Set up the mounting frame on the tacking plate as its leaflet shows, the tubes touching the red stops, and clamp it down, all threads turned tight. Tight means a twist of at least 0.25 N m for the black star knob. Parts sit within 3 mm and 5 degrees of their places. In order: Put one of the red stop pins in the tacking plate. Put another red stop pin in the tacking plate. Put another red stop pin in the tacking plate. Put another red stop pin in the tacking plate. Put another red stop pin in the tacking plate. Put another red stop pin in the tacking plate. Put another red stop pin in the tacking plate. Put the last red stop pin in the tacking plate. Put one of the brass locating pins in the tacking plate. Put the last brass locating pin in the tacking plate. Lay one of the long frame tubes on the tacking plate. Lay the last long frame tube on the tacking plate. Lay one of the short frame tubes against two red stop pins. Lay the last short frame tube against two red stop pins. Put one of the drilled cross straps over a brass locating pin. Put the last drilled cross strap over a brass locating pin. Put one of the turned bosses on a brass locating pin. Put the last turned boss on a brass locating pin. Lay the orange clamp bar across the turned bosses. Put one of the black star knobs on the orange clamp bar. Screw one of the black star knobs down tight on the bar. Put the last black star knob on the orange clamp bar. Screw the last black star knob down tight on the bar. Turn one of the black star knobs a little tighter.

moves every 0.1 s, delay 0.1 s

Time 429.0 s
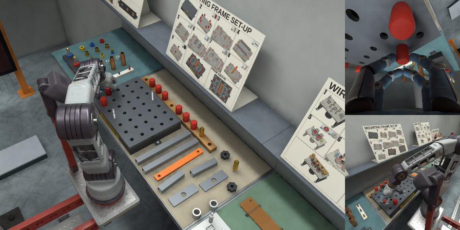C547 R426767544507584554401498516028t519478647i518522647m482507643r482492643e430691418

Rt500492500i500508500m500516503r500484503
Rt500496500i500505500m500516503r500485503
Rt500500499i500501500m500511502r500489502
Rm500506501
R500498500i500498500
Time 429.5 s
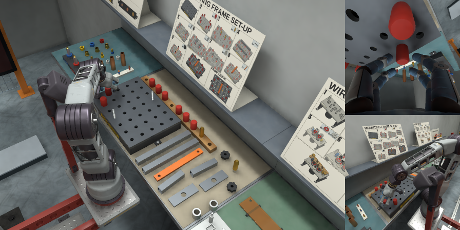C547 R426767544507584554401498516041t519472647i518529647m482524646r482476646e430691418

R501490500m500502500
R504481502
R514476507r500499500
R525477511
R535485516499500500500
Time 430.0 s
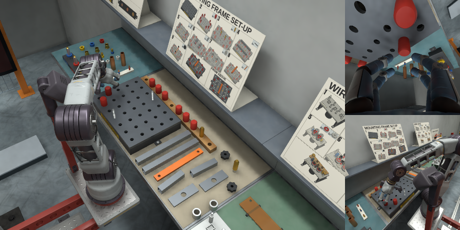C547 R429760545507584554401498516038t519473646i518527647m482527646r482473646e429691418

R543494519
R546500521
R546500520
R547500521
R547500521500500499500
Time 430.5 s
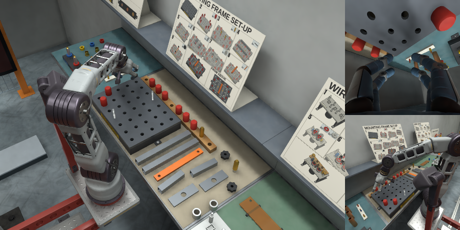C547 R451756555507584553401498515038t519473646i518527647m482527646r482473646e422688431

R545502520
R541504518
R533510514500501499500
R523516510
R513521506
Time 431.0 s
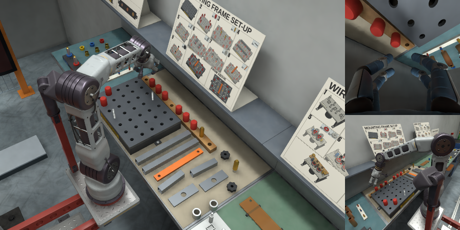C547 R473758565507584553401499515038t519473646i518527647m482527646r482473646e427686449

R506522503500500499500
R502514501
hold
hold
hold
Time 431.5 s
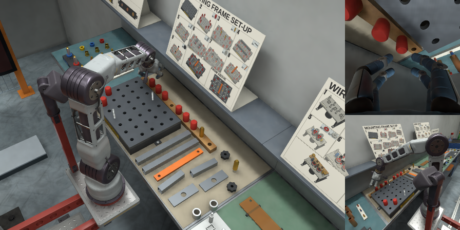C547 R477766567508584553401500516038t519473646i518527647m482527646r482473646e429686454

R500509500
R500517500
R500519500
R500515500
R500508500500501499500
